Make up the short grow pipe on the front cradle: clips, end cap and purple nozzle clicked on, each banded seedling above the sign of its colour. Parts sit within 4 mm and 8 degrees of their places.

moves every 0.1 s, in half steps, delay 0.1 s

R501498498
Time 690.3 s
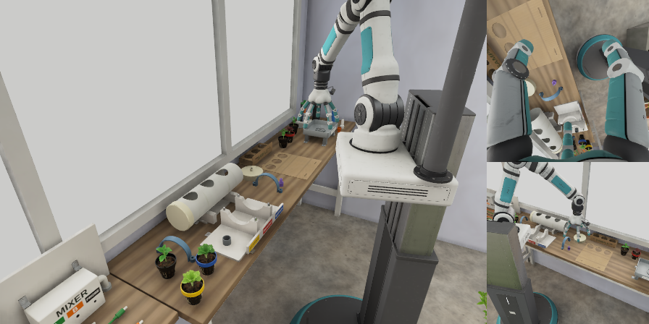C527 R582622583500600500477500403158t500410647i585472647m553573647r447573647l415472647e595496504

R488494492
R470484483500502500500
R443482468500504500500
R421486456500506500500
R409494450500506500500
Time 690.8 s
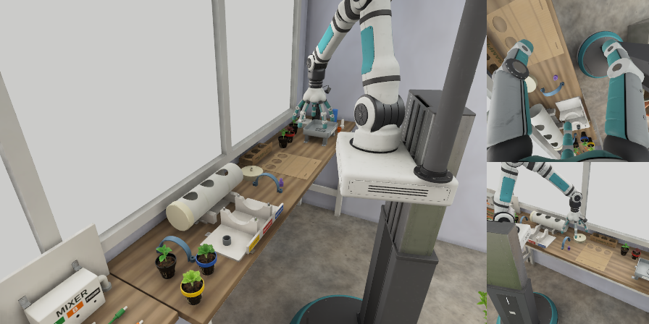C527 R571619577500600500475500403158t500410647i585472647m553573647r447573647l415472647e593495499

R403500448500506500500
R403508448499506502500
R403510448499506502500
R405514449499506502500
R405516449499506502500
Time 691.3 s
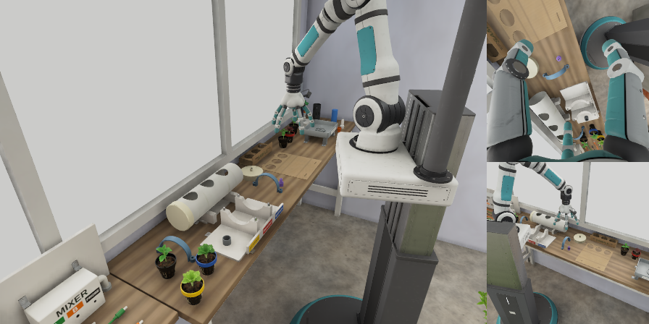C527 R544621563501600500469501405158t500410647i585472647m553573647r447573647l415472647e586495496

R405518449499506502500
R405518449499506502500
R405520449499506502500
R405522449499506502500
R407524449499506502500
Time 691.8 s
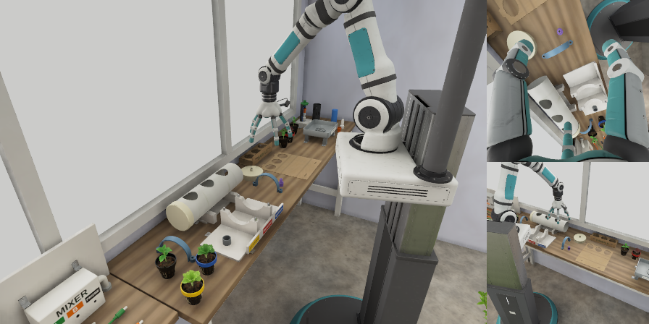C527 R521626551501600500464501407158t500410647i585472647m553573647r447573647l415472647e577497496

R407524449499506502500
R406524451499506502500
R408526452499506502500
R409528450499506502500
R409528450499506502500
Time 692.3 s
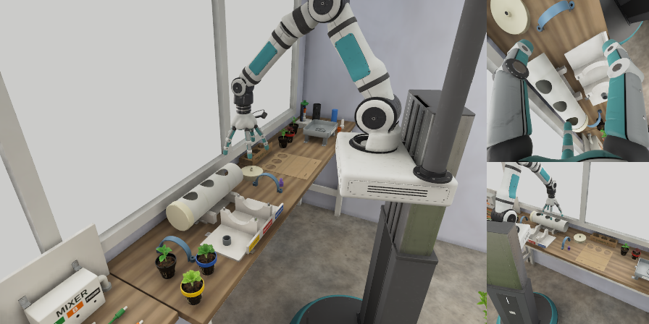C527 R492634536500600500458501409158t500410647i585472647m553573647r447573647l415472647e558505497

R410530450499506502500
R410532452499506502500
R410534452499506502500
R410536452499506502500
R414540453499506502500
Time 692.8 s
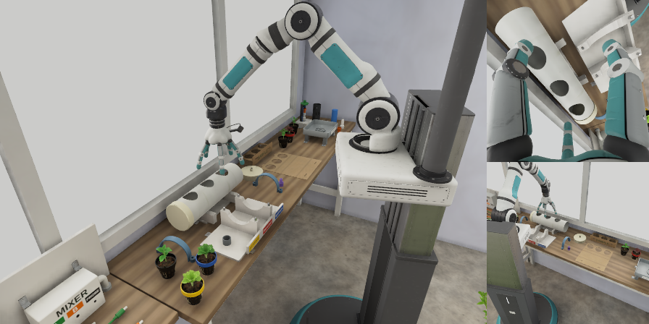C527 R467644522501600500453501412158t500410647i585472647m553573647r447573647l415472647e541517494

R416546454499506502500
R428550462499506502500
R446554471499504502500
R470548483499504502500
R489536495
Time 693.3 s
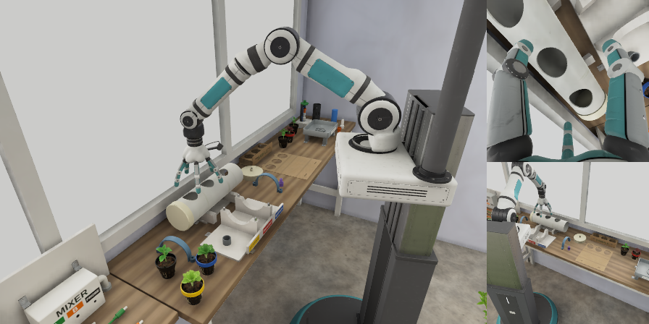C527 R449658513501600500449500414158t500410647i585472647m553573647r447573647l415472647e527532492

R500520500
hold
hold
hold
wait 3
R505496504
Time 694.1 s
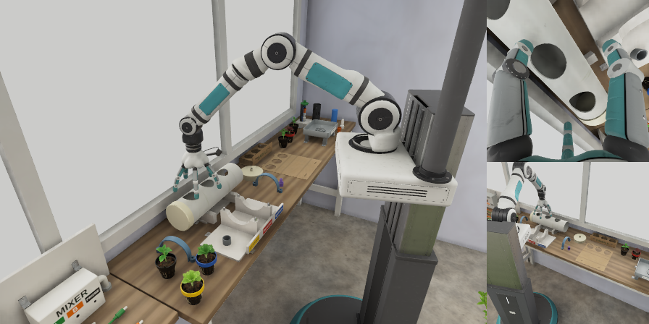C527 R449660513500600500449500414158t500410647i585472647m553573647r447573647l415472647e526534492

hold
hold
hold
Rt500506500i497501499m506508495r494508495l503501499
Rt500517504m512517488r488517488
Rt500520505i495502500m513518487r487518487l505502500
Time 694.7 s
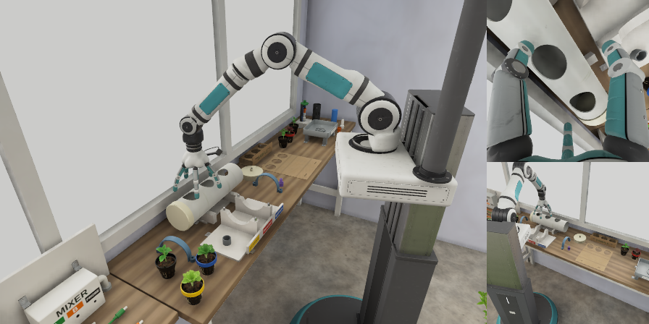C527 R449660513500600500449500414158t500417648i583473646m558580643r442580643l417473646e527534492

Rt500520503i493502500m511515487r489515487l507502500
Rt500514500
Rt500510499
Rt500509498
Rt500509498m501501499r499501499
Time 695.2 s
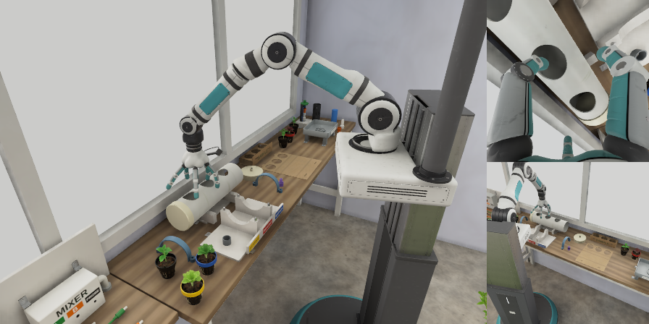C527 R449660513500600500449500414158t500441650i576475646m568594630r432594630l424475646e527534492

Rt500509497
Rt500509496
Rt500508496
hold
R502500501t500503499
R504516501t500503498
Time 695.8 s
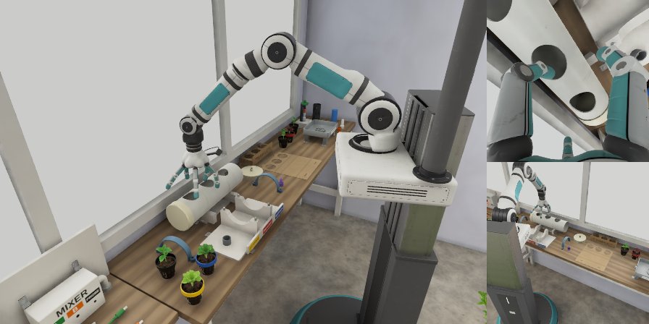C527 R449660513500600500449500414158t500455644i575475646m569595629r431595629l425475646e526534492

R506536502
R506552502t500501499
R504560501t500499501
R502560501t500498502
R504552501t500497502
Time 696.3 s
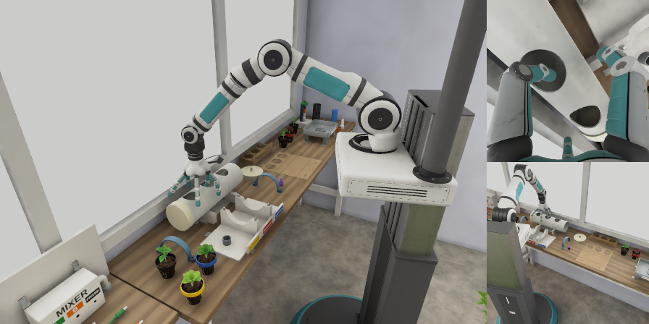C527 R450671513500600500449500414158t500457643i575475646m569595629r431595629l425475646e523540493

R504536501
R502522501t500498501
R502510501
hold
hold
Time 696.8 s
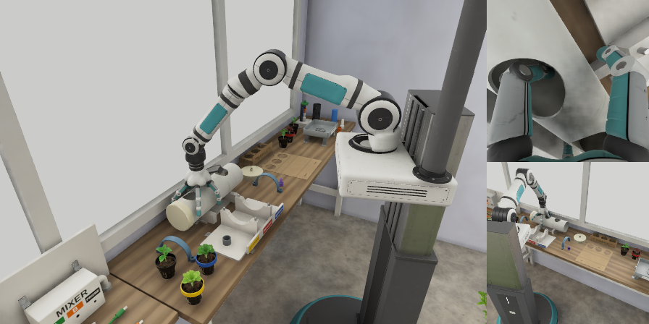C527 R450680513500600500449500414158t500453646i575475646m569595629r431595629l425475646e521546494

hold
Ri481507502m497496504r503496504l519507502
Ri475508502m488484514r512484514l525508502
Ri477508501m487482515r513482515l523508501
Ri485505498m489485511r511485511l518506498
Ri480506498m486483511r515481512l523507498
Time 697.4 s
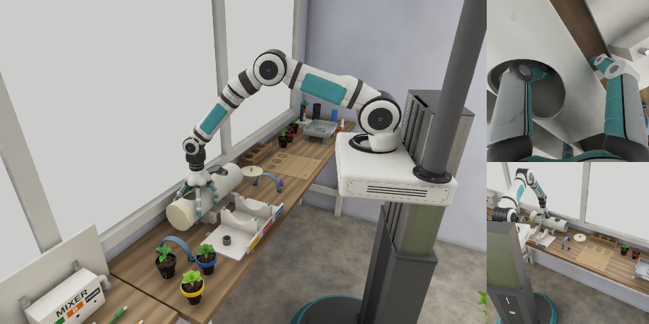C527 R450680513500600500449500414155t500453646i559481648m563584639r437584639l440480648e521546494

Ri479507497m481480511r519480511
Rt500499501i479507498m479481511r521481511l523509498
Rt500498501i479509498m476483510r524483510
Rm473485509r528486509
Rm470487508r532488508
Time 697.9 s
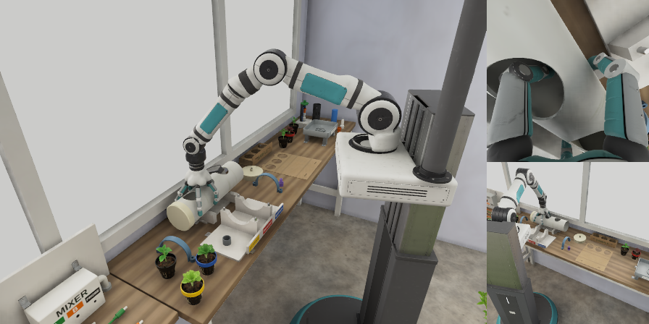C527 R450680513499600499448499414146t500452647i559479648m560577643r439577643l441479648e521546494

hold
hold
R502478501
R504456499
R513434491
R530422482
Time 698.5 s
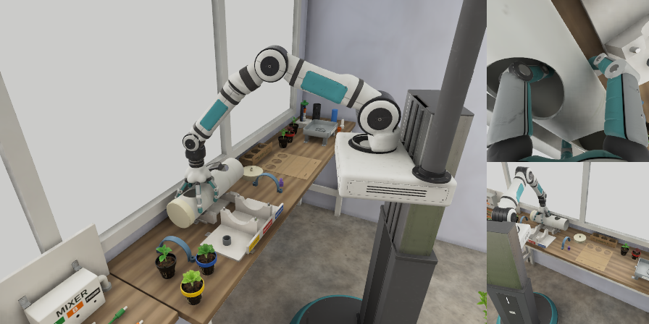C527 R450675513500600500449500414146t500451647i559480648m560576643r440576643l441479648e522543494

R555434468
R576454456498498501500
R586470448
R586474448498500501500
R588478449
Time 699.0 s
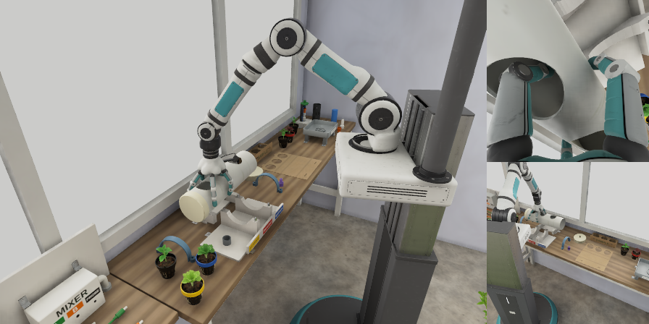C527 R470662500498600499449498414146t500451647i559480648m560576643r440576643l441479648e535521487

R588482449498500499500
R586492450498500499500
R576504454498500501500
R548526473
R519542491
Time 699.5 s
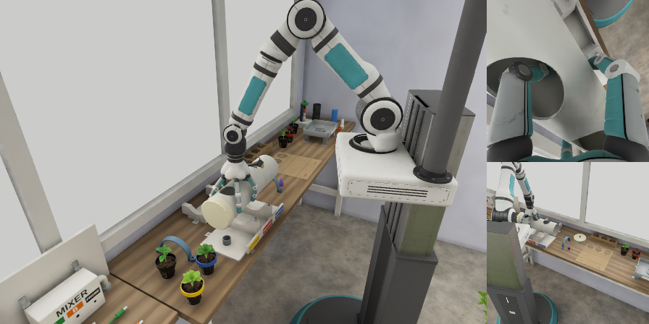C527 R490663488497600498449496414146t500451647i559480648m560576643r440576643l441479648e542513482

R504540501
R501524502
R506508502
hold
hold
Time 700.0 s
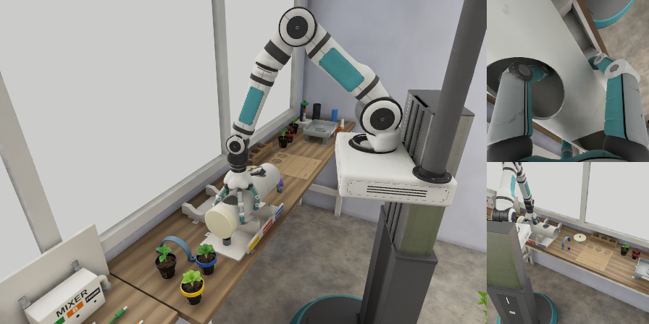C527 R490670488497600497449496414146t500451647i559480648m560576643r440576643l441479648e538517482

hold
R499512502498500499500
R500530500496500499500
R502532501
R502522501
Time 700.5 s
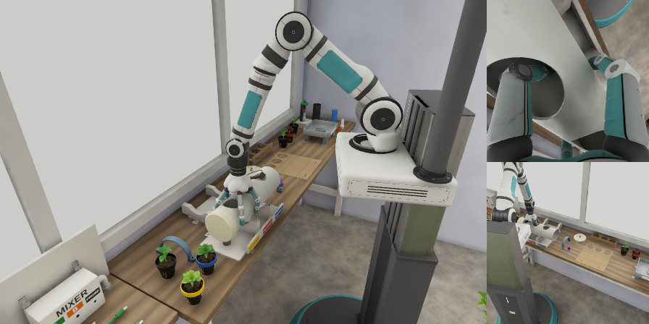C527 R490676488498600496449495414146t500451647i559480648m560576643r440576643l441479648e534521484

R504510501
hold
hold
Ri509497500m504506496r496506496l492498500
Ri518494499m510515488r490515488l482494499
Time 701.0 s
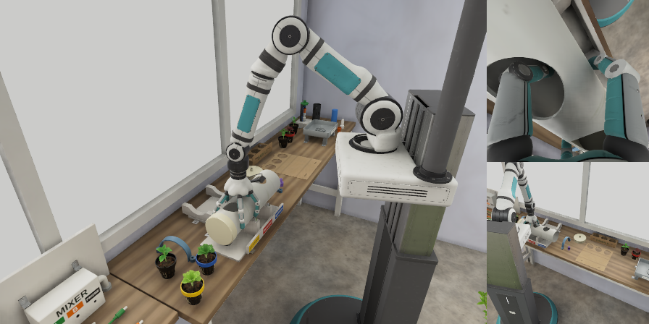C527 R490678488498600496449495414146t500451647i559480648m560577643r440576643l441479648e533522484

Ri522493496m511517486r489517486l478493496
Ri517494497m509514488r491514488l483494497
R504502501i505499499m503507495r497507495l495499499
Ri498501501m499503499r501503499l502501501
Ri495502501l504502501
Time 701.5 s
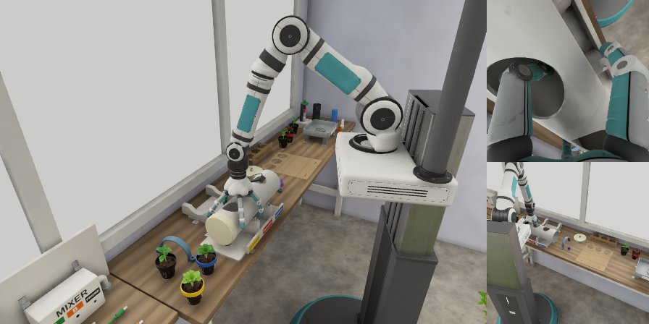C527 R490678488498600496449495414158t500451647i580473646m572595628r429594629l420473646e533522484

Rt500501499l503502500
Rt500504498i498501500m499500500
Rt500506496i499501500
Rt500506496
hold
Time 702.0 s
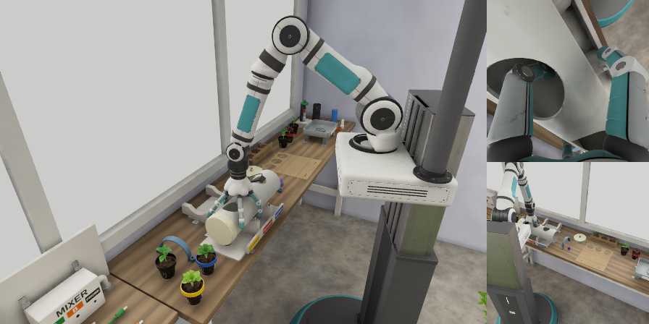C527 R490678488498600496449495414158t500457643i576475647m569595629r430594630l424475647e533522484

R501494502
R501474502t500500501
R502452501t500498502
R502430501t500497502
R502418501500502500500t500497502
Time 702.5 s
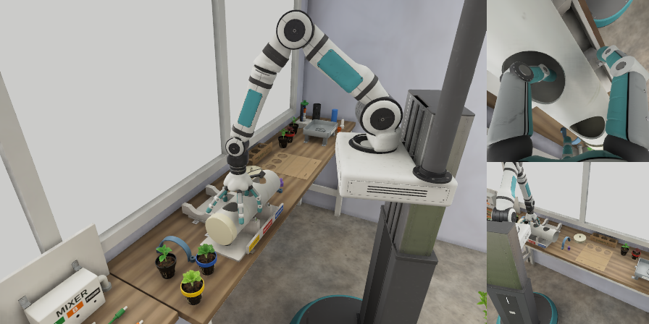C527 R490671488498600496449495414158t500457643i576475647m569595629r430594630l424475647e536519483

R502420501498514499500t500497502
R498432499499530498500
R488450497499542496500t500498501
R479466492499550496500t500499500
R470478487499554496500
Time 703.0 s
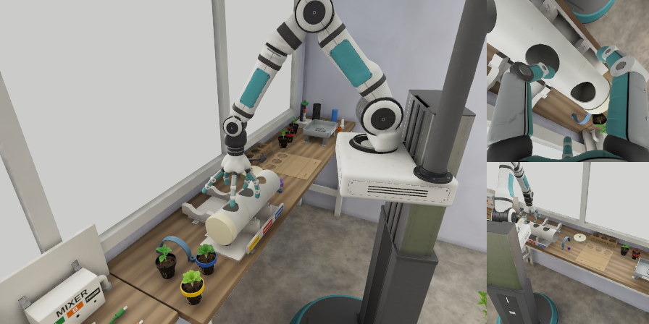C527 R487653487499600496426496433158t500453646i576475647m569595629r430594630l424475647e547508480

R465486485499556496500
R461492484499554496500
R460496482499554496500
R460498482499554496500
R460502482501554496500t500501500
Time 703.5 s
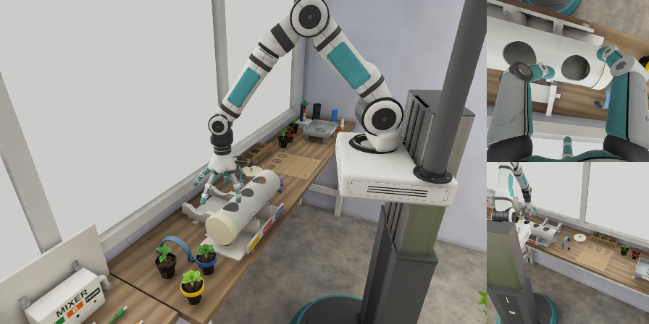C527 R477651482501600496404500473158t500453646i576475647m569595629r430594630l424475647e544511479

R458504481501554496500
R458506481501556496500
R458506481501556496500
R460506482501554496500
R460508482501554496500
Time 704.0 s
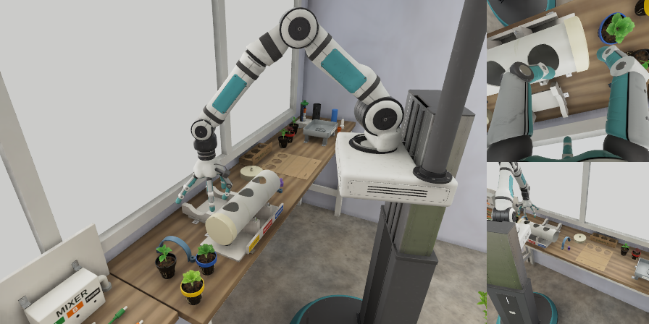C527 R464653476504600496404505529158t500454646i576475647m569595629r430594630l424475647e535519475

R460508482501554496500
R460510482501554496500
R459510484503554497500
R459512484503554497500
R460512482503554497500
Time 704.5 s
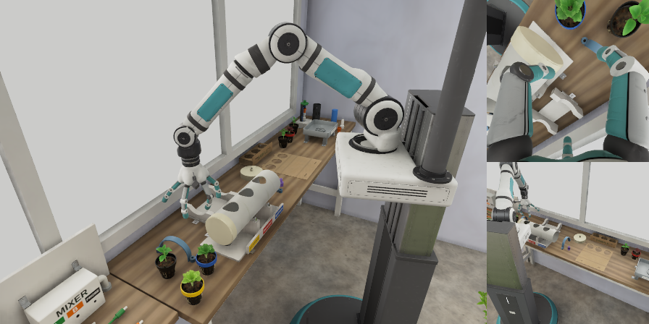C527 R452656471506600496431507572158t500454646i576475647m569595629r430594630l424475647e527528473

R460514482503554497500
R461514482503554497500
R461516482503556497500
R461518482505556497500
R465522483505554497500
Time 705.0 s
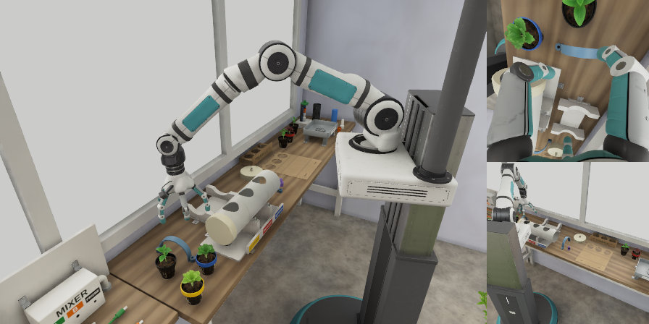C527 R441661466508600496477506597158t500454646i576475647m569595629r430594630l424475647e520541470

R467524484505554497500
R472528488505554497500
R478534491505552497500
R487538494503550497500
R495540496502544499500
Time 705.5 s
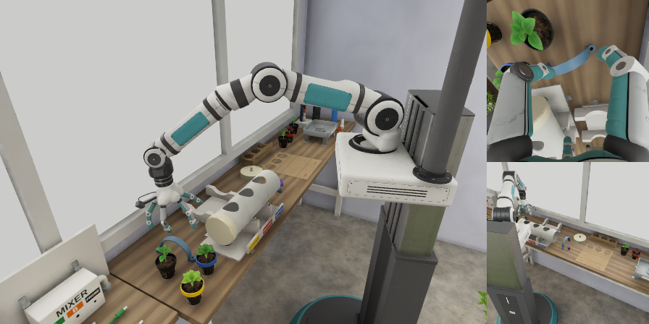C527 R434670462510599496526501597158t500454646i576475647m569595629r430594630l424475647e515555469

R502536499502526501500
R504526499
R504512501
hold
hold
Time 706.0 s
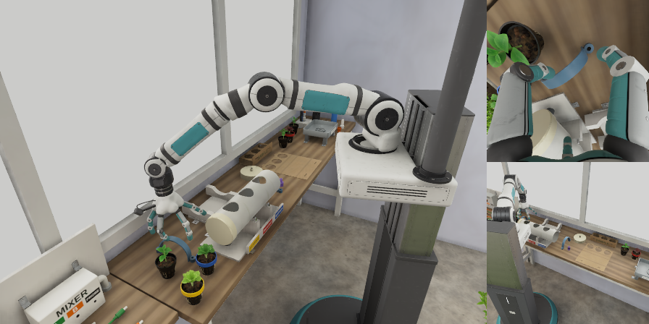C527 R434676462510599496537500593158t500454646i576475647m569595629r430594630l424475647e514559468

Rt500492500i496501500l504501500
Rt500496500
Rt500497500i497501500l503501500
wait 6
R504522499
R504544499
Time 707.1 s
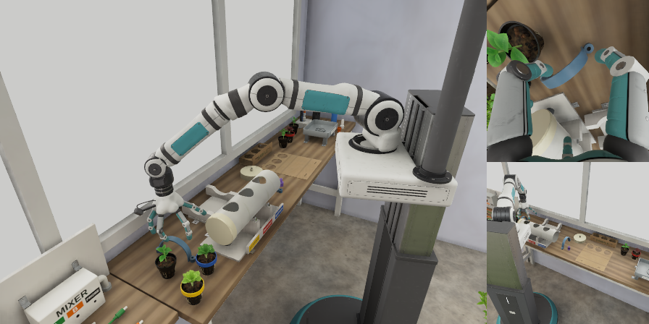C527 R433677462509599496537500593158t500449646i572476647m569595629r430594630l428476647e514560468

R504560499
R502558499
R504548499
R504530501
R504512501
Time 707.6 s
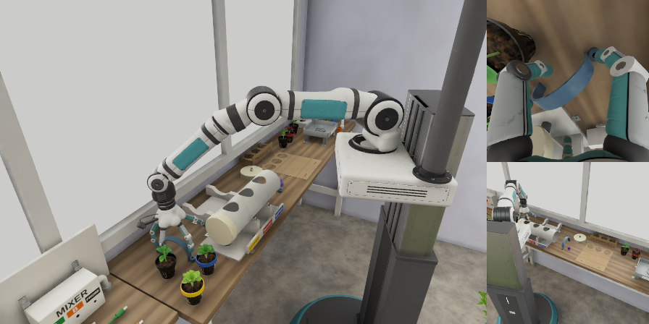C527 R434691461510599496537500593158t500449646i572476647m569595629r430594630l428476647e512571468

hold
hold
hold
hold
Ri480507501l520507501
Ri476508501l524508501
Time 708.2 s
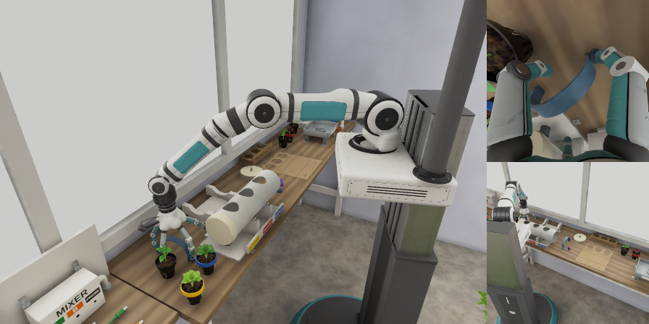C527 R434692461510599496537500593158t500449646i569478647m569595629r430594630l431478647e512571468

Ri478507500l521507500
Ri474507499l526507499
Ri474505498l527505498
Ri474503498
Rl526502498
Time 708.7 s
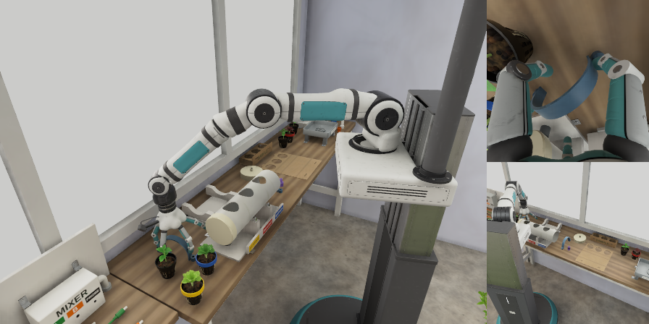C527 R434692461510599496537500593158t500449646i564483648m569595629r430594630l436483647e512571468

hold
Rt500499500
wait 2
R504476501
R504450501
R502422501
R502406501
R501408502
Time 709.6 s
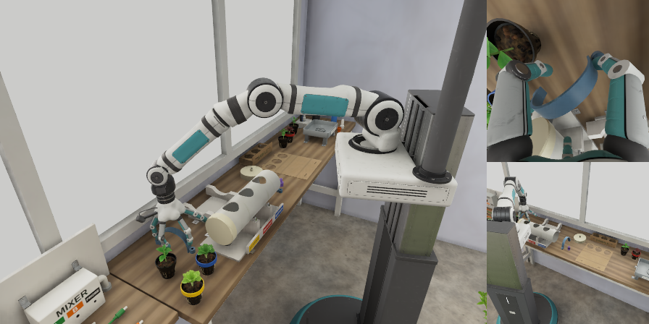C527 R434678461509600496537500593158t500449646i564483648m569595629r430594630l436483648e514559468

R503422503
R503444503
R502464501
R502484501
R504494501
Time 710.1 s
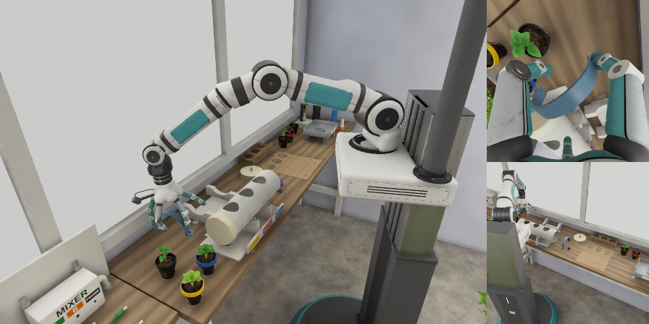C527 R434665461509599496537500593158t500449646i564483648m569595629r430594630l436483648e516550468

hold
hold
Rt500480501
Rt500478501
hold
hold
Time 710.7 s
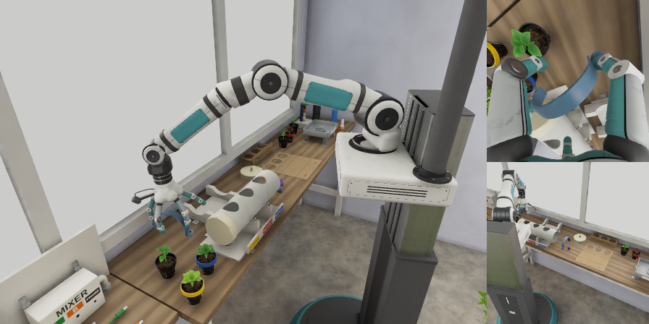C527 R434665461510599496537500593158t500433647i564483648m569595629r430594630l436483648e516550468

hold
hold
hold
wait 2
R516482509
R534466519
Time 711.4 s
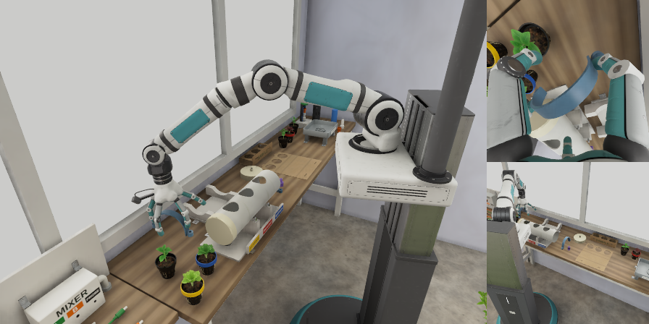C527 R435664462510599496537500593158t500427647i564483648m569595629r430594630l436483648e517548468

R552448528500502500500
R566440536500504500500
R573438543500506500500
R581442545501506498500
R584450546501508498500
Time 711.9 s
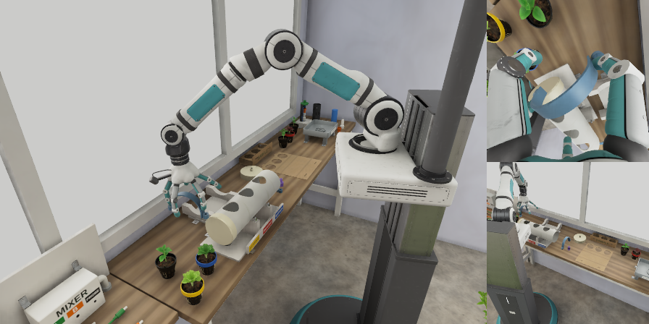C527 R452649471509600496540500592158t500427647i564483648m569595629r430594630l436483648e529526473

R588460547501508498500
R591470550501508498500
R591478550500506500500
R593490551500506500500
R593502551501508498500
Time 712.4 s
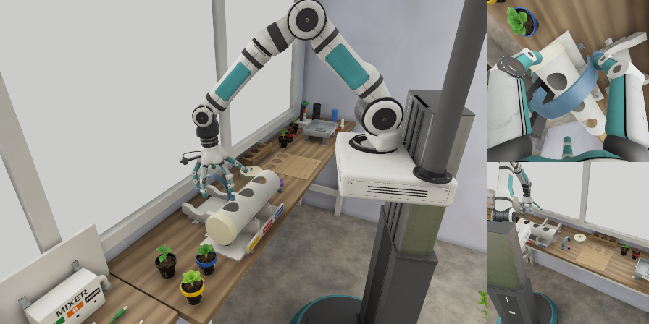C527 R474643483508600495546500589158t500427647i564483648m569595629r430594630l436483648e542512478

R588522547501508498500
R577540542501506498500
R548554527500504500500
R521562513500502500500
R507556504
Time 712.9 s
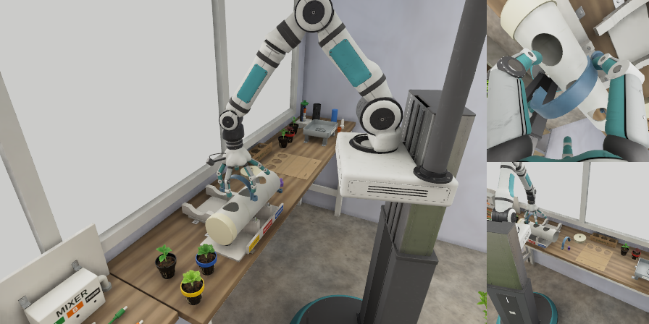C527 R492654493509599495551500586158t500427647i564483648m569595629r430594630l436483648e546510484

R504546501
R502534501500502500500
R502524501
R502516501
R504512501
